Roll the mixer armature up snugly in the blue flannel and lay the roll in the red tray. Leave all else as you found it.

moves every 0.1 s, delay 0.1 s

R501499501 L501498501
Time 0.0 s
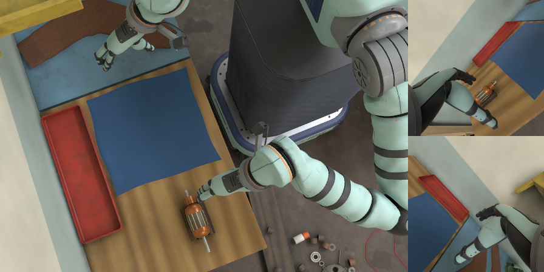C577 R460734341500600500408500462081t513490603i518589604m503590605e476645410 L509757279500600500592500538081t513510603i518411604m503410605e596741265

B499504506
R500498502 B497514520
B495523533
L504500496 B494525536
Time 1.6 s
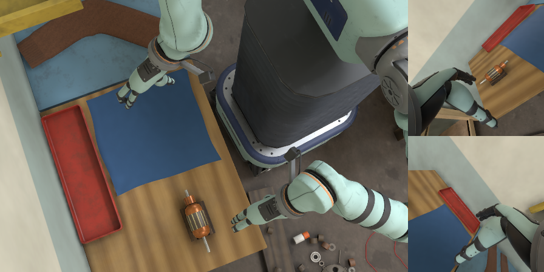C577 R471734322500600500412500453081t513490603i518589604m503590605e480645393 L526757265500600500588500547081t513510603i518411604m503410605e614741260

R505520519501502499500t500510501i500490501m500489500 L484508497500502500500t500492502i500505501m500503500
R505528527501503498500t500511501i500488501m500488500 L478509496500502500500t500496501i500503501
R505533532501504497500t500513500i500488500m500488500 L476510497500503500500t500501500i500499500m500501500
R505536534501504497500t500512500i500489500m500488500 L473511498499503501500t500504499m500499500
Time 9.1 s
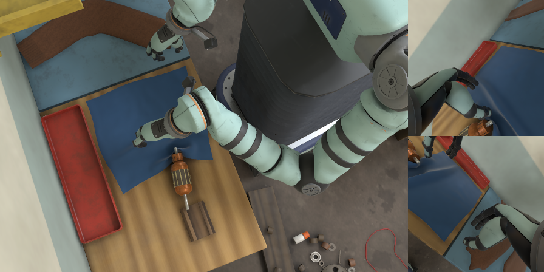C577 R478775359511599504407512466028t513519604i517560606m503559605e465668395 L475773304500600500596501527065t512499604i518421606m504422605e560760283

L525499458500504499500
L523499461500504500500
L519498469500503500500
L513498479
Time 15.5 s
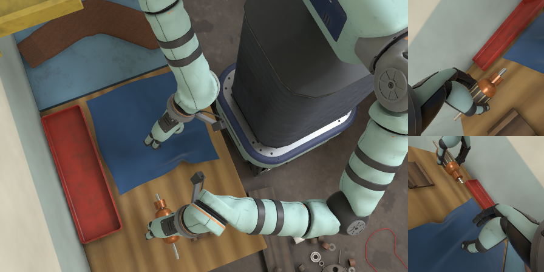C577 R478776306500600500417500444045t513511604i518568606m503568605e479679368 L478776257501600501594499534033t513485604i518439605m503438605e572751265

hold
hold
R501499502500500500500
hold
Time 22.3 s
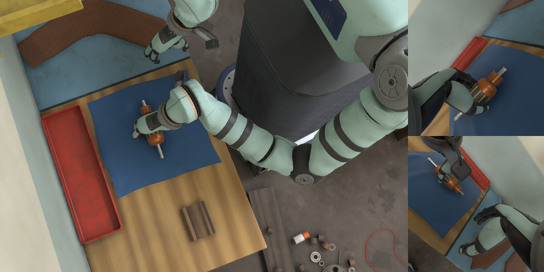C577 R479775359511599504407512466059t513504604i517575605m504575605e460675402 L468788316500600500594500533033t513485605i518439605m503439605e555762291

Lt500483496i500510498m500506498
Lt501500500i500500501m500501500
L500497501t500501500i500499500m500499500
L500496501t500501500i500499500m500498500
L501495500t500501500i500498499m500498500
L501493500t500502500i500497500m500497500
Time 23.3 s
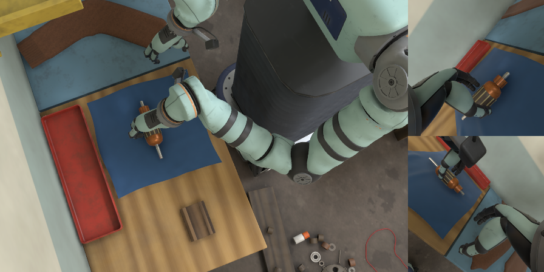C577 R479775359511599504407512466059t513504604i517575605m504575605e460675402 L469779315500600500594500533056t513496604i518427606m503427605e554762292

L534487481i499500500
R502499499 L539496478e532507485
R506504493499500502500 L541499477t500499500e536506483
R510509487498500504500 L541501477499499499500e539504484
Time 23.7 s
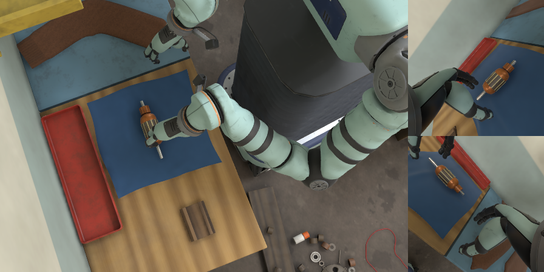C577 R479775358511599504407511466059t513504604i517575605m504575605e460677399 L483774307499600500594501533059t512497605i517425606m503426605e568765286

R511510484498500505500 L539507481
R511510485498500506500 L535513487
R510510486498500506500 L527517496
R509509488498500504500e512509474 L517518502
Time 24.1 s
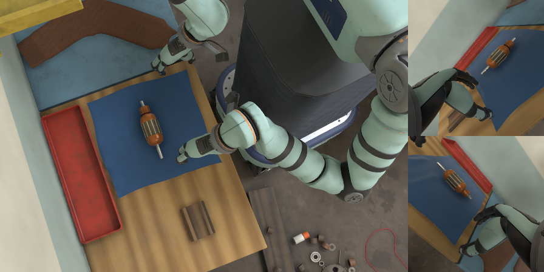C577 R483781351503600501406503466059t513504604i517575605m504575605e464683387 L499778299499600499594501534059t512496605i517425606m503426605e585766282

R505505493499500502500 L508511503
hold
hold
hold
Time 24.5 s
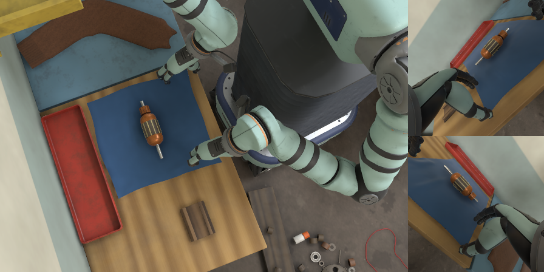C577 R485783348500600500406500466059t513504604i517575605m504575605e466683383 L502783300500600499594500534059t512496605i517425606m503426605e588767282

hold
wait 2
R501499501
L500499502
hold
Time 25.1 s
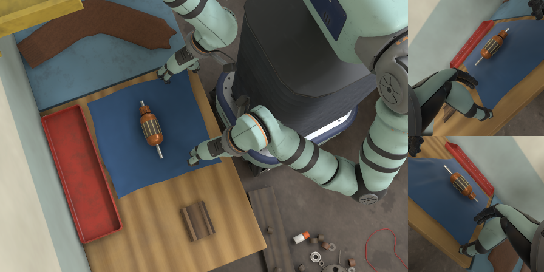C577 R485783348500600500406500466059t513504604i517575605m504575605e466684383 L502783300500600499594500534059t512496605i517425606m503426605e588767282

L500498501
hold
R500501501t500506500i500495500m500494500 L501501501t500495500i500504500m500506500
R500505501t500512500i500489500m500489500e503502495 L501505501t500490500i500509500m500511500
R500507500t500512500i500489500m500488500e505502492 L501507500t500489500i500510500m500512500
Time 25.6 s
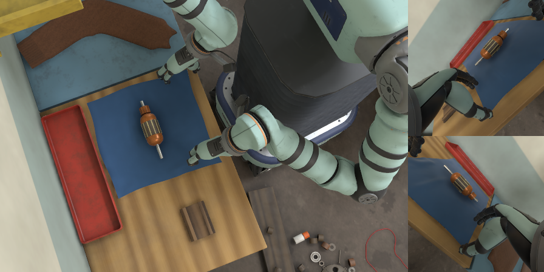C577 R485784348500600500406500466049t513508605i517570605m504570605e467684382 L502784300500600499594500534051t512493605i517429606m503430605e588767282

R500507500t500511500i500489500m499490500e504503493 L501507500t500489500i500510500m500507500
R500507501t500509499i500494499m500497499e504505494 L501507501t500495500i500505500m500505500
R501506501t500499500i500498500m500498500e504503494 L501506501t500497500i500505500m500503500
R500505501t500499500i500499500e503503495 L501504501t500501500m500501500
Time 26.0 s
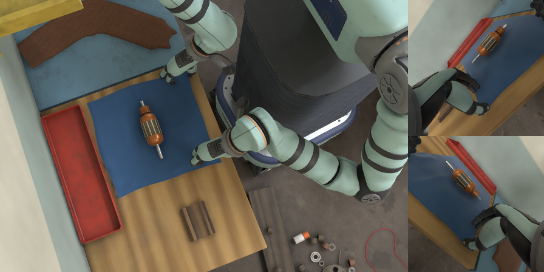C577 R485788348500600500406500466029t513519604i517560605m504562605e469685379 L502788300500600500594500534033t512484605i517438606m503439605e590766282

R500504501t501512497i500490498m500494499e502502496 L501504501t501491498i500508498m500503499
R500503501t500501500i500499500m500498500e502502497 L500504500t500498500i500501500m500501500
R501503501t500509498i500495499m500497499e503503496 L500503500t501493499i500505499m500503499
R501503501t499495501i500505501m500502500 L501502501t500502501i501497501m500500501
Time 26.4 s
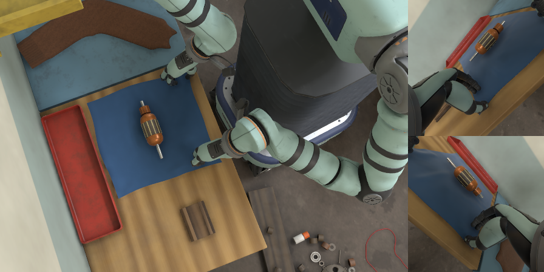C577 R484790348500600500406500466021t513523603i517556604m504558605e470686377 L502790300500600499594500534025t513480604i517443605m503441605e591766282

Rt499495501m500502501
Rt499493502i501505501 Li501496501m500499501
Rt499492502i501506501m500502501 Lt499503500m500499500
Rm499503502 Li500496500
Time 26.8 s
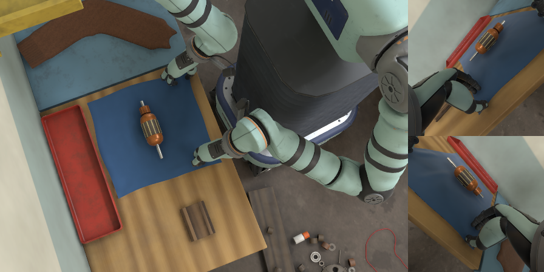C577 R485790348500600500406500466022t513524604i518557605m504558604e470686377 L502789300500600499594501534025t513480605i518442605m504441605e591766282

Rt500501501i500498501m500497501 Lt500495500i500504500m500505500
R500502501t500502501 L499501501t500496500m500504500
R499502501m500496500 L499500500
R499502501t500504500i500494500m500495500 L499500500t500495500i500504500m500505500
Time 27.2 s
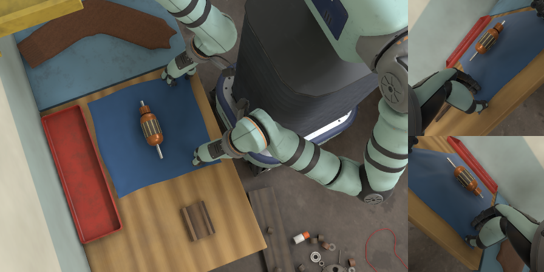C577 R484789348500600500406500466020t513524605i518557606m504556605e470685377 L502789300500600499594501534021t513478605i518445605m504444605e590766282

R499502501t500505500i500494500m500495500 L499500500i500504500
R499502500t500506500i500494500m500495500 L499500501t500496500i500504500m500504500
Rt500505500i500493500m500495500 L499500501t500495500i500505500m500505500
R499502501t500506500i500493500m500495500 L499500500t500495500i500505500
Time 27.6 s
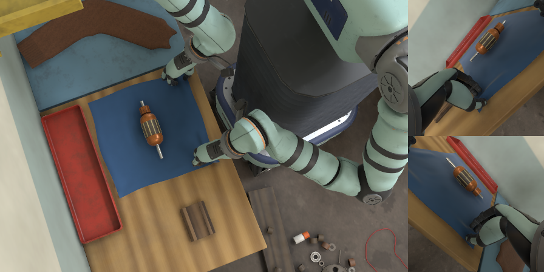C577 R484789348500600500406500466011t513527605i518551606m504551605e470685377 L501789300500600499594500534013t513474605i518449605m504448605e590767282

Rt500506499i500493499m500495500 L499500500t500495500i500505500m500505500
R499503501t500507500i500492499m500495500 L499500500t500495500i500505500m500505500
R499503500t500506500i500493499m500495500 L499500500t500494500i500505500m500505500
R499502500t500506500i500494499m500495500 L499500500t499494500i500505500m500505500
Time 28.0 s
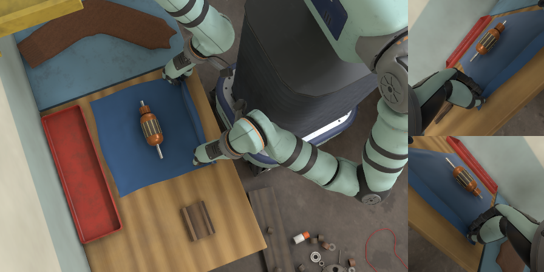C577 R483789347500600500406500466000t513532605i518544606m504544606e470685377 L501789300500600499594500534001t513469605i518455606m504455605e589766282

Rt500501499i500494498m500494500 Lt499493500i500506499m500505500
Rt500504498i499497499m500497499 L499501501t499491499i500506498m500505500
R499503501t501511497i499495498 Lt499494498i500504498
Rt501515497i499494498m500498498 Lt500487496i499507497m500504498
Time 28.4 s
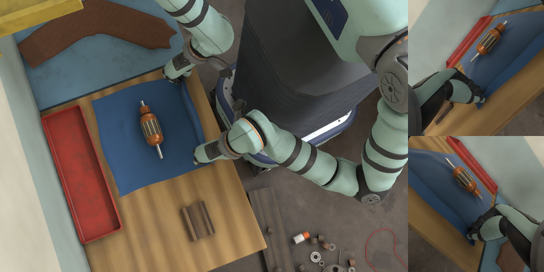C577 R483789347500600500406500466000t512531606i518541605m503541606e470685378 L500789300500600499594500534000t513469607i518457606m503458606e589766282

Ri499494498 Lt500484496i499509497m500504498
hold
Rt501514496i499493497m500495498
Ri499493497
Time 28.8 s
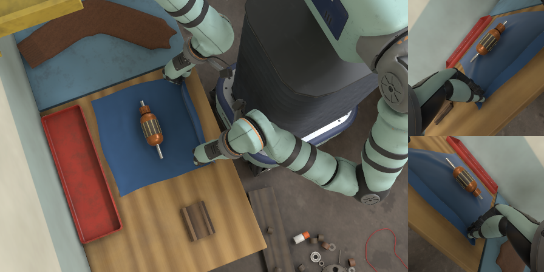C577 R483789347501600500406500466000t512533606i518541605m503542606e470685378 L500789300500600499594500534000t513467606i519457606m503458606e589766282

Rt502514496 Lt500485496m501505498
hold
R500500501 L500498501
R500495501 L500493502
R500490500 L500489502
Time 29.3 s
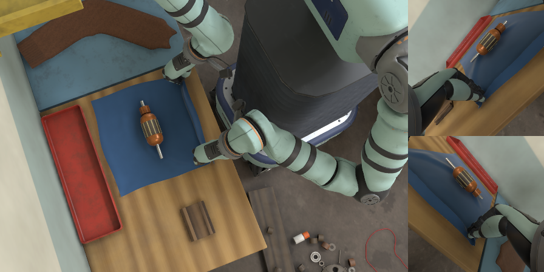C577 R483789347501600500406501466000t512533606i518540605m502542606e470684378 L500789300500600500594500534000t513467606i519458606m504459606e588767282

R501487500 L500487503
R502489500 L501489503
hold
hold
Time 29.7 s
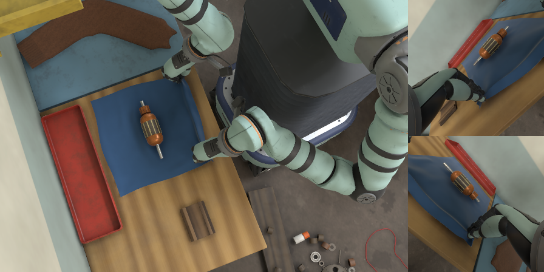C577 R483785347500600500406500466000t512533606i518540605m502542606e470681378 L500785300500600499594500534000t513467606i519458606m504459606e587767283

hold
hold
hold
R503499502 L502498502500500499500
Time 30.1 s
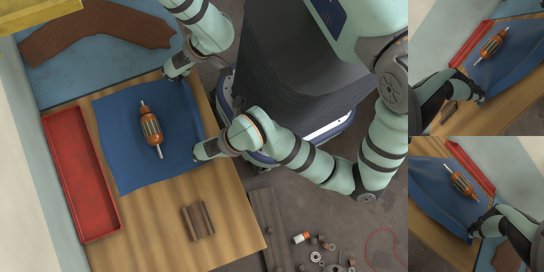C577 R483785347500600500406500466000t512533606i518540605m502542606e470681378 L500785300500600500594500534000t513467606i519458606m504459606e587767283

R505499503500500499500 L505498502501500499500
R507498503501500498500 L508498503501500498500
R511498504501500497500 L511499505501500497500
R514499506501500496500 L514499506501500496500
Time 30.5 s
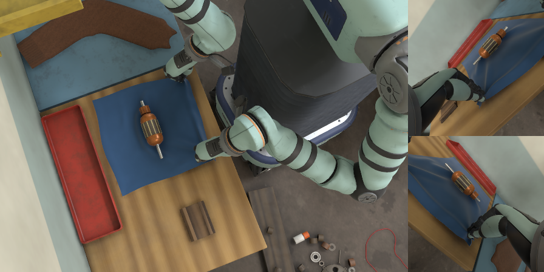C577 R485785347502600501406502466000t512533606i518540605m502542606e470681378 L503784301502600501594497534000t513467606i519457606m504459606e588767284

R516499507502500495500 L516499506502500495500
R518499508502500495500 L517499507502500494500
R518499508502500495500 L518499508502500494500
R517499507502500494500 L518499507502500495500e506501504
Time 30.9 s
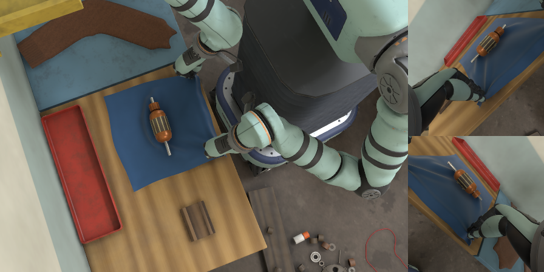C577 R494785351510599504407511466000t512534606i518540605m502542606e470682378 L511785304511599504593488534000t513467606i519458606m504459606e591769287

R517499507502500494500 L517499507501500495500e506501503
R515499506502500496500 L515499506501500495500
R512499505501500497500 L512498505501500496500
R509499504501500497500 L508499503501500497500
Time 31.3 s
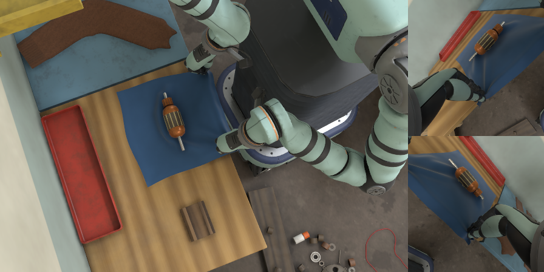C577 R500785353516598506407517466000t512534606i518540605m502542606e470683378 L517785306517598506593482533000t513467606i519458606m504459606e594769288

R506499503 L505499503
R503499502500500499500 L503499502500500499500
R501499501
hold
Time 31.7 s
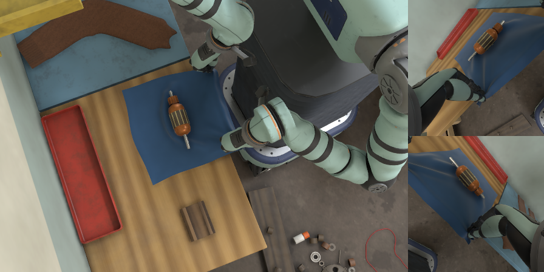C577 R502785354519598507408520467000t512534606i518540605m502542606e470683378 L519785307519598507592480533000t513467606i519458606m504459606e595770289

hold
hold
R493487498 L492487498
R484476495500501500500 L482476495500501500500
